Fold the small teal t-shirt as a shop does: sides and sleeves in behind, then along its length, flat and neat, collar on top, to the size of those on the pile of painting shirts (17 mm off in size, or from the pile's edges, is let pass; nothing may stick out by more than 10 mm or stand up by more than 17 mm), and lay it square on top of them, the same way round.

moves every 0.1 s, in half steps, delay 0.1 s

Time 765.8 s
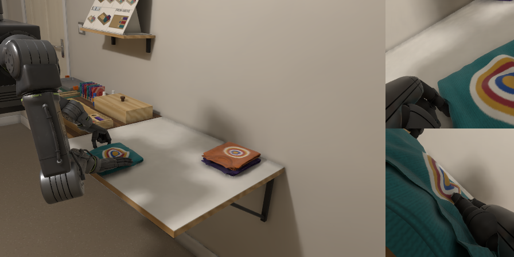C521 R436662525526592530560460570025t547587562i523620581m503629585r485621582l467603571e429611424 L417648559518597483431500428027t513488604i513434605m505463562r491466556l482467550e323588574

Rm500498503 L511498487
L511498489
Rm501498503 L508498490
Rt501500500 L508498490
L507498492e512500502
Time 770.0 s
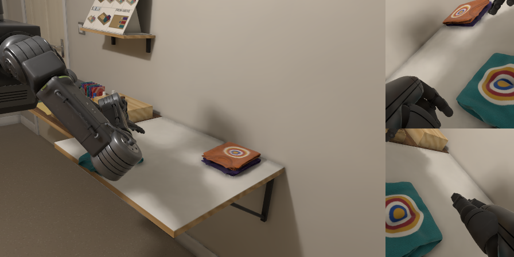C521 R448621518493600505535498594025t547587563i522620581m504629586r485621582l467603571e463589422 L406621562502599484408496460027t513488604i513434605m505463562r491466556l482467550e313566585

R515468493492488514500 L496470488501514503500
R510476495494492511500
L498488495
hold
hold
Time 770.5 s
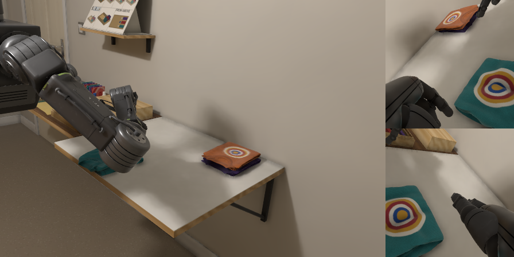C521 R450616517485599499529505596025t547587563i522620581m504629586r485621582l467603571e468583422 L405617560500599485406495467027t513488604i513434605m505463562r491466556l482467550e313563586

hold
hold
R490508505504504495500
R481518512505508491500
R471528519509514488500
R465536525510516485500
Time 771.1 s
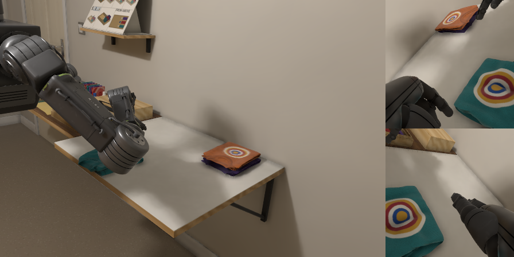C521 R449618518488599501531503595025t547587563i522620581m504629586r485621582l467603571e467584423 L406617560500599485406495467027t513488604i513434605m505463562r491466556l482467550e313563586

R459540529513520482500
R454546532514520480500
R451550535516522480500
R450552537516524480500
R447556538518524481500
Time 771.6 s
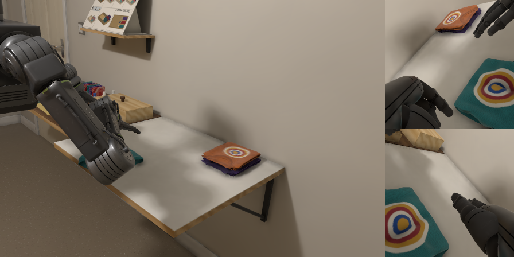C521 R441627524500600510543491590025t547587563i522620581m504629586r485621582l467603571e458596428 L405617560500599485406495467027t513488604i513434605m505463562r491466556l482467550e313563586

R447560540519524479500
R445562539518524481500e418554531
R445562537518524481500e406552529
R448562536517522483500e397548523
R451562533516522485500e398542521
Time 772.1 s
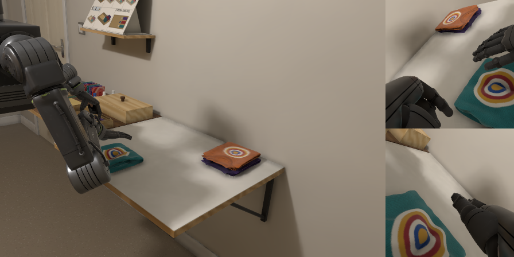C521 R432638533515597520555475580025t547587563i522620581m504629586r485621582l467603571e442608434 L405617560500599485406495467027t513488604i513434605m505463562r491466556l482467550e313563586

R455560530515520489500
R458556527514518490500
R463550525514516492500
R468542522512512492500
R478534513508508495500
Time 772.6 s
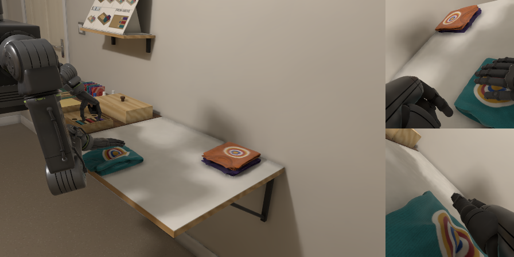C521 R424649539525593526563464569025t547587563i522620581m504629586r485621582l467603571e425614438 L405617560500599485406495467027t513488604i513434605m505463562r491466556l482467550e313563586

R487526506
R496524500
R498526499
R501528498
R501528498
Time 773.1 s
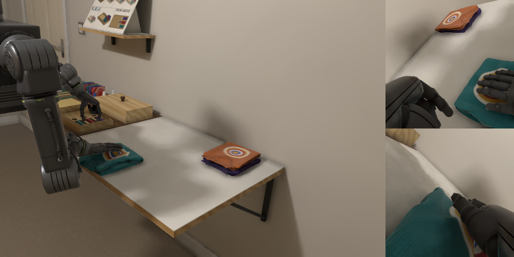C521 R422655540527592528564461567025t547587563i522620581m504629586r485621582l467603571e421615441 L405617560500599485406495467027t513488604i513434605m505463562r491466556l482467550e313563586

R501528498
R499528497
R499526497
R501522498
R501514498
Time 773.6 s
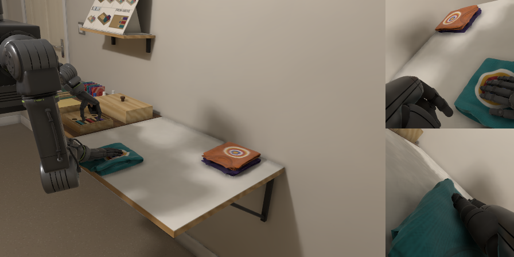C521 R422661541527592528563461567025t547587563i522621581m504629586r485621582l467603571e420615441 L405617560500599485406495467027t513488604i513434605m505463562r491466556l482467550e313563586

hold
R498502495
R495500492
R493500491i500499501
R490500488
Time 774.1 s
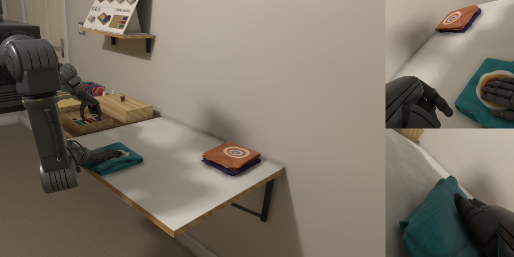C521 R422662540527592528563461567025t546587563i522621580m504629586r485622581l467603571e420615441 L405617560500599485406495467027t513488604i513434605m505463562r491466556l482467550e313563586

R488500487500498500500
R487500484
R487502484t500501500i501499501
R487500484500498500500e504500491
R485500484i500499502
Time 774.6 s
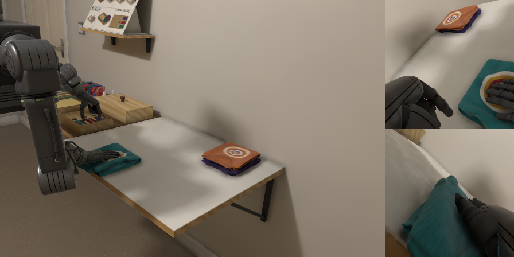C521 R420662538527592529563461567025t547587562i523621581m504629586r485622581l467603571e419615439 L405617560500599485406495467027t513488604i513434605m505463562r491466556l482467550e313563586

R485500484500496500500t501500500
R486500482t501500500
R486500482
R486500482500498500500t501499500
R485500484
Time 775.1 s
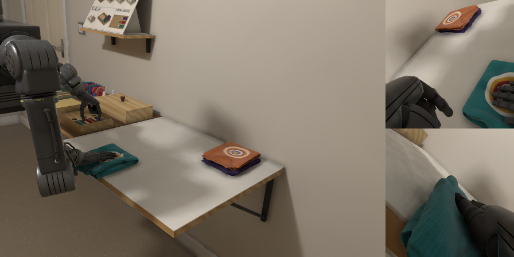C521 R417662535527592529562461568025t547587562i522621581m504629586r485622581l467603571e419615437 L405617560500599485406495467027t513488604i513434605m505463562r491466556l482467550e313563586

R486500486500498500500t500500501
R488500487
R490500488499498502500
R492502488
R495502492500498500500
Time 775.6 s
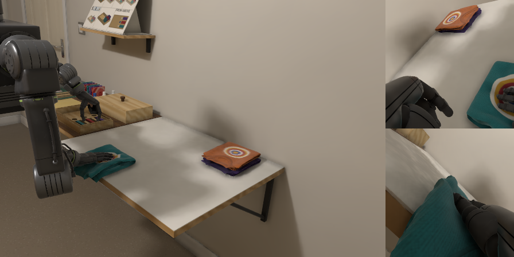C521 R414662533526592529561461569025t547587563i522621581m504629586r485622581l467603571e418615435 L405617560500599485406495467027t513488604i513434605m505463562r491466556l482467550e313563586

R496498494500498500500
R497490497
R498478499497500501500t499500500
R498466499
R498458499i500499500
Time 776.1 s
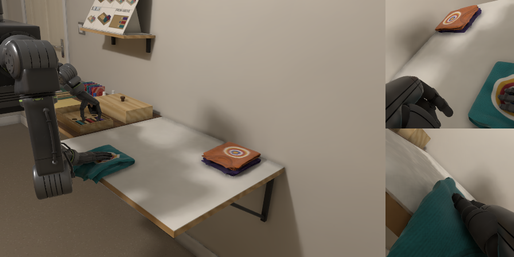C521 R414660532526592529560461570025t546587563i522620582m504629586r485622581l467603571e418615434 L405617560500599485406495467027t513488604i513434605m505463562r491466556l482467550e313563586

R500452496499500502500t501500500i500500499
R501450492
R506450485499498502500i500501499e495496474
R508450478500496500500e497494467
R512454468501494498500
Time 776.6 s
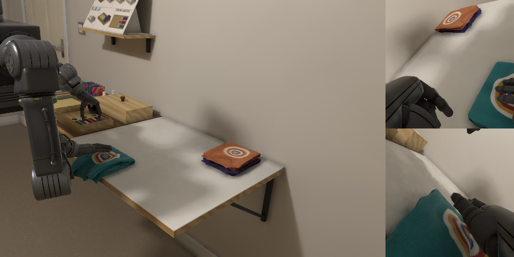C521 R414651531524593528561463570025t547587563i522620581m504629586r485622581l467603571e418615432 L405617560500599485406495467027t513488604i513434605m505463562r491466556l482467550e313563586

R512458462501492498500
R517464455503490499500
R518468453503490499500
R518472451503490497500
R518476453503490497500
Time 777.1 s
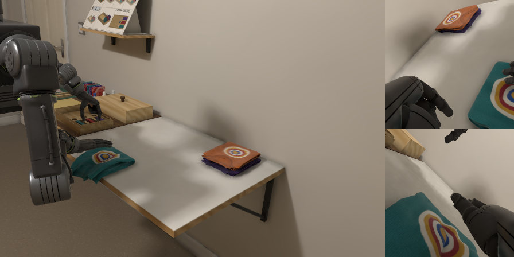C521 R417644524523592531556462573025t547587563i522620581m504629586r485622581l467603571e422612423 L405617560500599485406495467027t513488604i513434605m505463562r491466556l482467550e313563586

R516480457503490497500
R513484464503492499500
R509488476503494499500
hold
hold
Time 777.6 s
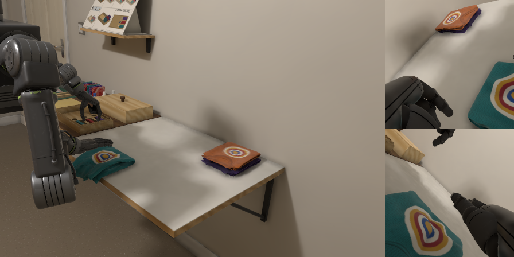C521 R419640517523591534551460576025t547587563i522620581m504629586r485622581l467603571e428608414 L405617560500599485406495467027t513488604i513434605m505463562r491466556l482467550e313563586

hold
hold
hold
hold
R501500496
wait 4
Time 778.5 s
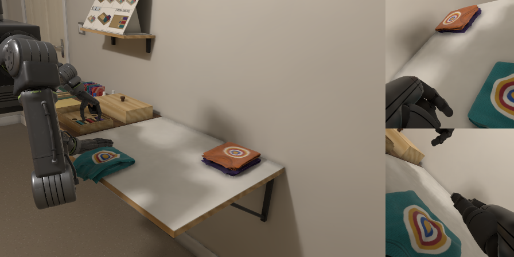C521 R420640516523591534551459576025t547587563i522620581m504629586r485622581l467603571e428607413 L405617560500599485406495467027t513488604i513434605m505463562r491466556l482467550e313563586

Rt502499501i499499502m500499501
Rt516484509i497492508m499485512r500493507l500499502
Rt517460525i493481517m499440518r502461520l501483513
Rt499437536i492474518m501415491r505425505l509447512
Rt463425533i494477514m502431465r506426471l514434487
Rt451441517m503469463r504455458l511452466
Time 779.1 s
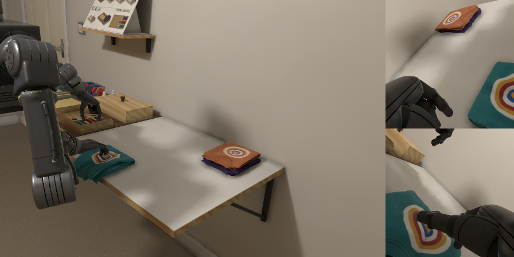C521 R420640516523591534551459576024t559538594i514597600m503552593r489560597l473565587e428607413 L405617560500599485406495467027t513488604i513434605m505463562r491466556l482467550e313563586

Rt466465503r502487471l509483471
Rt486483497m500498494l504498488
Rt493493498m500500496r500500495l502500495
Rl501500496
hold
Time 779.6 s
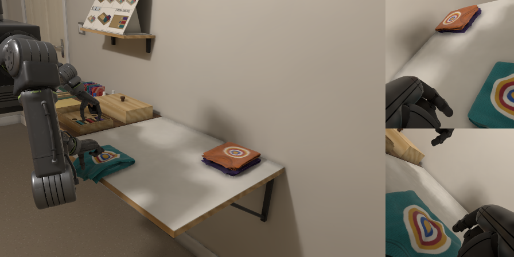C521 R420640516523591534551459576061t515490603i513589604m505536563r492534557l482532552e428607413 L405617560500599485406495467027t513488604i513434605m505463562r491466556l482467550e313563586

R500500496t498510501i500490501 L498500495503500499500t500505500i500494500
R497498492503498499500t499512501 L492502488504500495500t500510500i500489500
R494498487504496500500t500507501i500492501 L488506481505498491500
R493496485508496501500t500504500i500496500 L484508475505496487500
R492496482508494501500t500504501i500493501r500500499 L482510470506496483500
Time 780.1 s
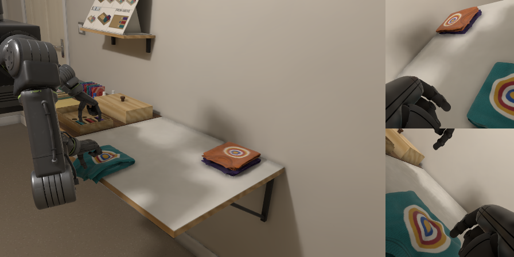C521 R419640515522591535550458576046t513500605i513579605m505537562r492534556l482532550e428607412 L404617559502599487406498467041t513497604i513424605m505463562r491466556l482467550e312564585

R493496480510494502500t500501500i500499500 L479512466507496481500
R491498478510494502500t500501500 L477514464507496481500
R492498476510494502500 L476516461508494479500
R490498475511494500500 L475516459508494479500
R490498475513494500500e514480473 L476518457508494478500
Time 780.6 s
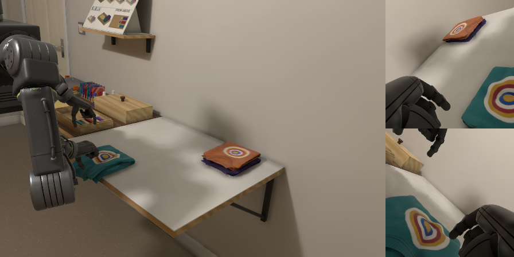C521 R418639512520589542548454575042t513502605i513577605m505537562r492534555l482532550e430604408 L401620553515599492407511464042t513498604i513423605m505463562r491466556l482467550e306567582

R488498474513492500500 L474518456508494478500
R489500472513492500500 L473520453509494476500
R489502472513492499500 L473522452509494476500
R489502472513494499500 L474524450510494474500e472534466
R487504472513494499500 L474526450512494475500
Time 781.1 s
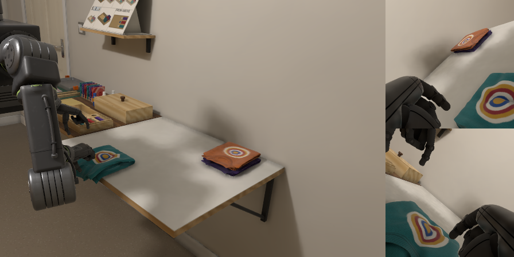C521 R416639507518585550544448573042t513502605i513577605m505537562r492534555l482532550e432600402 L396624544530595498412527461042t513498604i513423605m505463562r491466556l482467550e300573576

R487506472514494497500 L474526450512494475500
R485508471514494497500 L477528448512494475500
R485510471515494495500 L477530448512494475500
R486512474513494494500 L477532448512494475500
R486514474513494494500 L479534449512494475500
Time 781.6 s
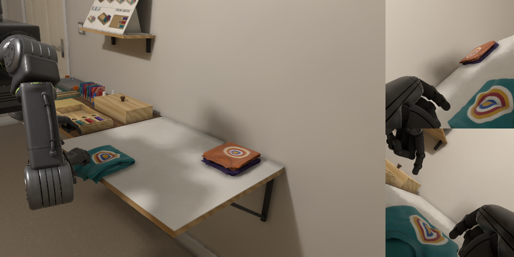C521 R413640502518579558540440569042t513502605i513577605m505537562r492534555l482532550e433597398 L392629535546589507420545460042t513498604i513423605m505463562r491466556l482467550e295581568

R486516475513496494500 L480536452514494475500
R486518475513496494500 L482538452513496477500
R487520478513498494500 L483540455513496477500
R488520481511498493500 L484540458510496478500
R489522483511498493500 L484542462510496480500
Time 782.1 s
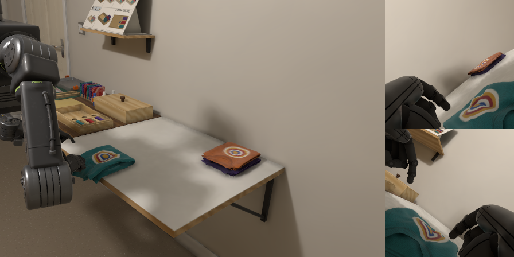C521 R411643498519573565536433565042t513502605i513577605m505537562r492534555l482532550e433596397 L389636527559579516430560462042t513498604i513423605m505463562r491466556l482467550e294589559

R491522484511498493500 L486542465509498482500
R492522486511498493500 L485542467509498482500
R492522486508500495500 L488542470508498484500
R493522489508500495500 L489540472508498486500
R493520491508500497500 L490538477509498488500e501526458
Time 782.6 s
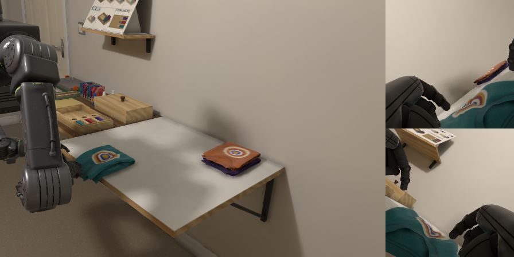C521 R409648495522568570532427560042t513502605i513577605m505537562r492534555l482532550e431597398 L387644520568570522439571465042t513498604i513423605m505463562r491466556l482467550e295596551

R495518492508500497500 L491536479507498488500e496522454
R497516492 L490534481506498489500e494520455
R496514494503500497500 L492528486e498514465
L495518492503500497500
hold
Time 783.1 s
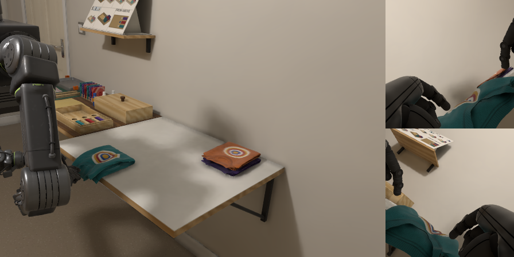C521 R408651493523564573530424557042t513502605i513577605m505537562r492534555l482532550e430599399 L385650517573564526444576467042t513498604i513423605m505463562r491466556l482467550e295600543

hold
L500500500500500500500
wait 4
R501500503
hold
hold
hold
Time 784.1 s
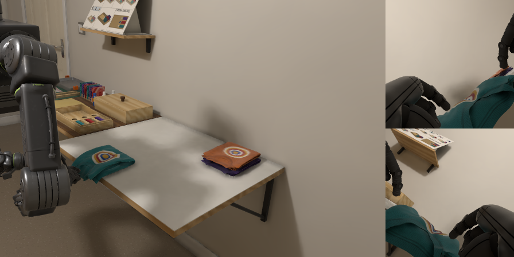C521 R408651494523564573530424557042t513502605i513577605m505537562r492534555l482532550e430599399 L385651516573564526444577468042t513498604i513423605m505463562r491466556l482467550e295600542

hold
R500500500504500500500t500497500i500503500 L500500500501498496500t500503500i500497500
R500500500508502497500 L500500500503498493500e497506486
R499502502510502495500 L500502500505496491500e498508478
R499502502511504493500 L500504500506496489500
R501504503514504492500 L502504501509496488500e502510473
R501504503514506492500 L502504501509496486500
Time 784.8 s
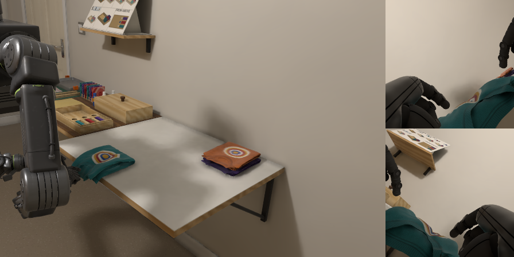C521 R408651494525560576529420553046t513499605i513580605m505537562r492534555l482532550e429600401 L385651517575560529448580469047t513501604i513420605m505463562r491466556l482467550e295601540

R503504503516506491500 L504504501510494485500e504514467
R503504503517506489500e474516514 L503506503511494483500
R503504503519508490500 L505506504511492483500e511518466
R502506505517508489500e465518514 L505506504512492481500
R503506508519508488500 L507506505513492482500e515518465
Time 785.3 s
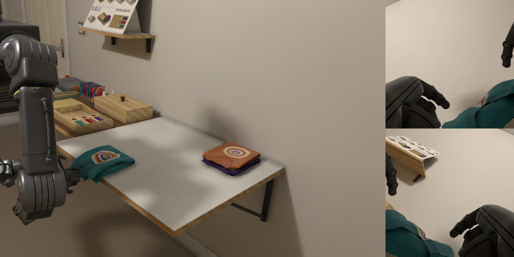C521 R409652495532550581526413543046t513499605i513580605m505537562r492534555l482532550e425603403 L386652517579550535458586473047t513501604i513420605m505463562r491466556l482467550e297604534

R505506508518506487500e466518521 L508506507513494482500e518516464
R509504510519508488500e468518522 L510504508513494482500e514516456
R508504512518508487500e466516523 L512504509513492482500e513514447
R510504512518508487500e463518525 L513504511513492483500e512514440
R511504515517506489500e459516523 L512506513512492485500e512512434
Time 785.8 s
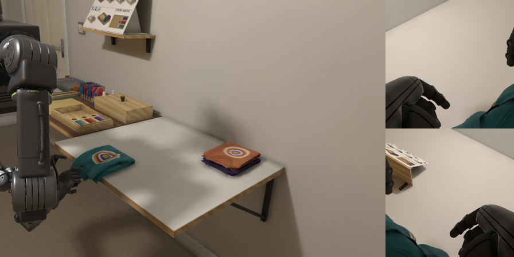C521 R411652497540536584520407530046t513499605i513580605m505537562r492534555l482532550e419607408 L388652519583536543471593479047t513501604i513420605m505463562r491466556l482467550e300608527

R513502518514506490500e454514521 L514506514510494485500e514512435
R514502518514506490500e448512519 L513506516509494486500e518510436
R514502518512506492500e451510518 L515504516509494488500e519508443
R517502517509504493500e456508520 L517504517507496492500e520508452
R517502517507504494500e468506518 L517502517507496494500e522506465
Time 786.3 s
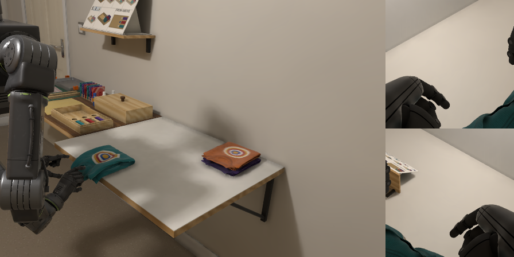C521 R413652500545524586514403520046t513499605i513580605m505537562r492534555l482532550e410610412 L390653522584524549481597485047t513501604i513420605m505463562r491466556l482467550e303610515

R517500517e481506516 L516502519e520506480
R516498519503502497500e496506516 L516500519503498497500e517506496
R516498519e507506515 L516500519e515506506
R516498519 L517498517e511506511
R517498517 L517496517
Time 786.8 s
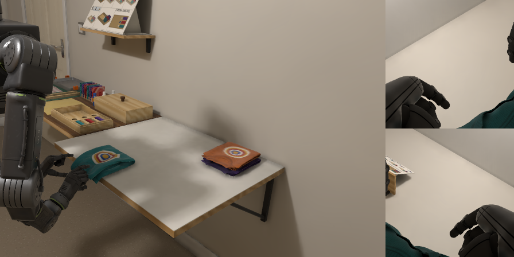C521 R417652503548520586512402516046t513499605i513580605m505537562r492534555l482532550e407611415 L394653525584519551485598488047t513501604i513420605m505463562r491466556l482467550e307611511

R516496515 L517496517
R516496515 L516496515
R514496514 L514496514
R512498513499500502500 L512498513497500501500
R511498511 L510498512
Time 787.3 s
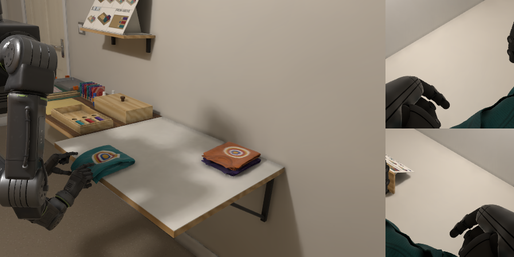C521 R420652506548519586512402516046t513499605i513580605m505537562r492534555l482532550e409611417 L397652528584519551485598488047t513501604i513420605m505463562r491466556l482467550e308612513

R509498510 L507498509
hold
L503498503
hold
hold
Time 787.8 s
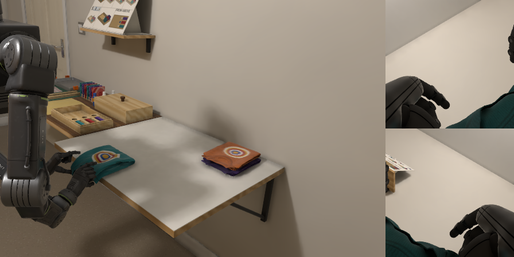C521 R421651508547520586512402516046t513499605i513580605m505537562r492534555l482532550e409612417 L398652530584520550484598487047t513501604i513420605m505463562r491466556l482467550e308612514

hold
Rt500496500i500503500 Lt500502500i500498500
R498502499t500494500i500506500 L499502497t500506500i500494500
R498504499 L499504497
R499506497 L499506497
R499506497 L499506497
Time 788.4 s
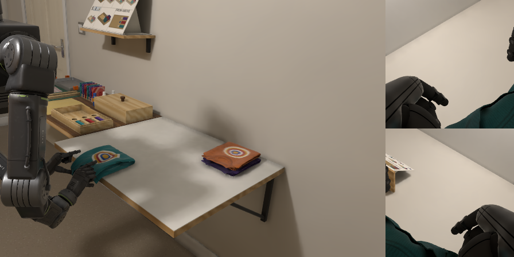C521 R421652508547520586512402516055t513494605i513586605m505537562r492534555l482532550e409612418 L398652530584520550484598487055t513507604i513414605m505463562r491466556l482467550e308612514

R499506497 L499506497
R498506499 L498508499
R500506500 L500508500
R501508503 L501508503
R503508503 L503508503
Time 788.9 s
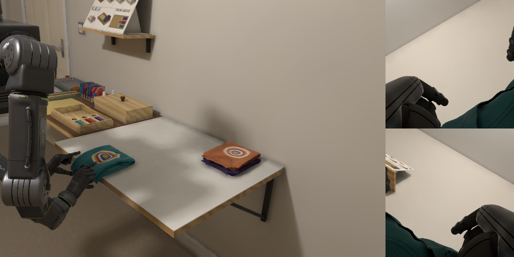C521 R421653508547520586512402516055t513493604i513586605m505537562r492534555l482532550e409612418 L398654530584520550485598487056t513507604i513414605m505463562r491466556l482467550e310612514

R503506503 L503506503
R505506504 L504504506
R505504504 L504504506
R504502506 L506502507
R506500507
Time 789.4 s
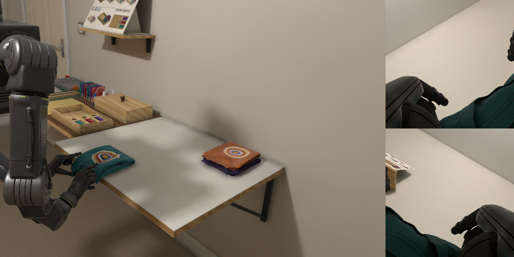C521 R422654509548520586512402516055t513493604i513586605m505537562r492534555l482532550e409613420 L399655531584520550484598487056t513507604i513414605m505463562r491466556l482467550e311613514

R506500507 L505500504
R506500507 L505500504
R504498506 L504498506
L504498506
R503498503
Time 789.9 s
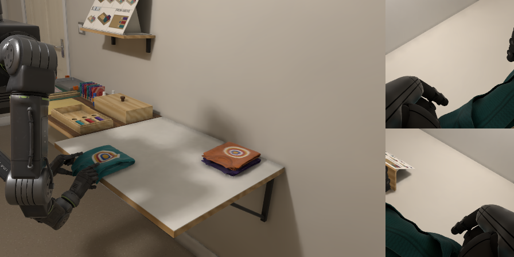C521 R423654510547520586512402516055t513493604i513586605m505537562r492534555l482532550e410613421 L400655532584520550484598487056t513507604i513414605m505463562r491466556l482467550e312613514

hold
L502500501
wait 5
R500498500 L500498500
R501498503 L501496503
R503498503 L501496503
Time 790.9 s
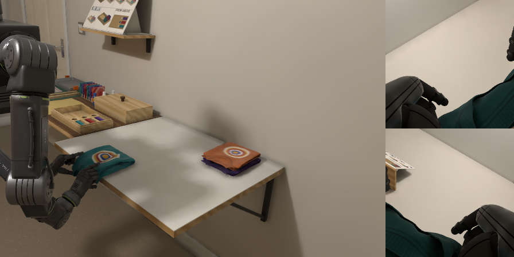C521 R423654510547520586512402516055t513493604i513586605m505537562r492534555l482532550e410613421 L400655532584520550484598487056t513507604i513414605m505463562r491466556l482467550e312613515

R503496503 L503496503
R503496503 L503496503
R505494504 L505494504
R505494504 L505492504
R505492504 L503490503
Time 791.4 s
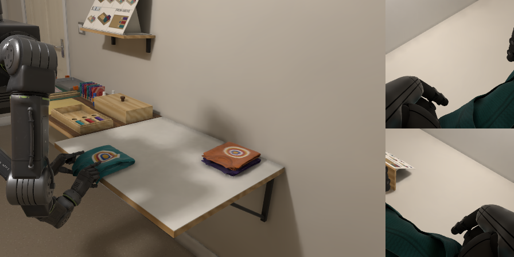C521 R424654511547520586513402516055t513493604i513586605m505537562r492534555l482532550e411613421 L401654533584520550484598487056t513507604i513414605m505463562r491466556l482467550e312613515

R503492503 L503490503
R501490503 L501490503
R500490500 L501488503
R498488499 L500488500
R497490497 L499490497
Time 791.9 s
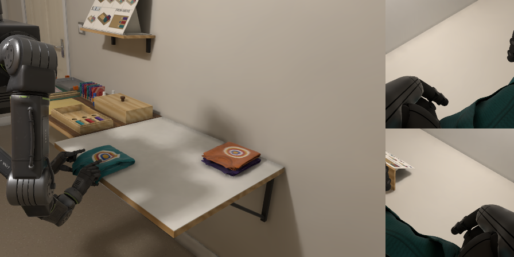C521 R425652512547520586513402516055t513493604i513586605m505537562r492534555l482532550e411613420 L402652534584520551484598487056t513507604i513414605m505463562r491466556l482467550e311613516

R495490496 L495490496
R494492493 L494492493
R492492493 L492492493
R492494493 L492492493
R492494493 L492492493
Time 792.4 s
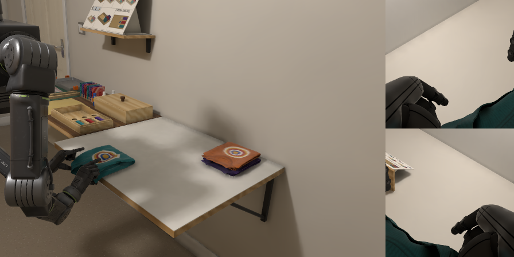C521 R424650511548520586513402516055t513493604i513586605m505537562r492534555l482532550e411612418 L401651533584520550484598487056t513507604i513414605m505463562r491466556l482467550e309612516

R494492493 L494492493
R496490494 L494492493
R496490494 L496492494
R497492497 L495490496
R497492497 L497490497
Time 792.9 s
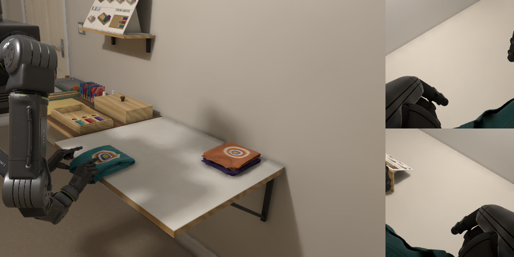C521 R423649509547520586513402516055t513493604i513586605m505537562r492534555l482532550e411611416 L400649532584520550484598487056t513507604i513414605m505463562r491466556l482467550e307611515

R497492497 L497490497
R497492497 L499492497
R499492497e493496491 L498492499
R498492499 L498494499
L498494499
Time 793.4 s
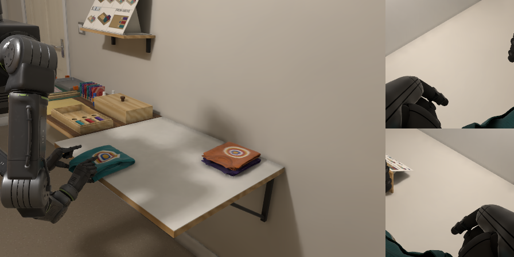C521 R422647509547520586513402516055t513493604i513586605m505537562r492534555l482532550e411611415 L399647531584520551484598487056t513507604i513414605m505463562r491466556l482467550e305611515

Le496498494
R500498500
hold
hold
hold
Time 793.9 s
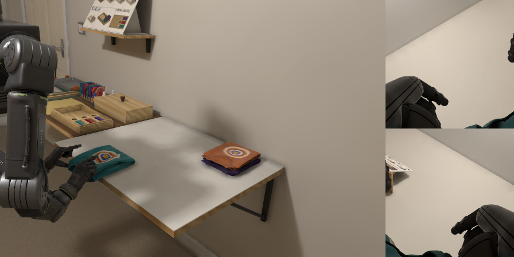C521 R422646509548520586512402516055t513493604i513586605m505537562r492534555l482532550e410610414 L399647531584520550484598487056t513507604i513414605m505463562r491466556l482467550e305611514

Ri500499500 Lt500499500i500501500
Rt500507500i500494500 Lt500494500i500507500
Rt500512500i500489500 Lt500488500i500512500
Rt500511500i500488500 Lt500488500i500512500
Rt500510500i500488500 Lt500489500i500512500
Rt500512500i500488500 Lt500488500i500513500
